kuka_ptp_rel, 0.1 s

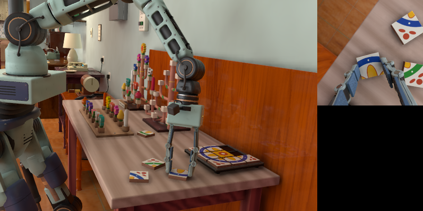R joints -7 59 -27 88 21 38 76, 564 -152 28, -3 -17 -99, -98 17 0, 51. Torso joints 391. Camera 569 -1005 379, -9 98 -20, 99 10 6

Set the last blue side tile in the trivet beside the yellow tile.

PTP_REL {A1 -0.59, A2 -0.43, A3 -0.56, A4 -0.79, A5 -0.63, A6 1.69, A7 0.28}
GRIP(44.1)
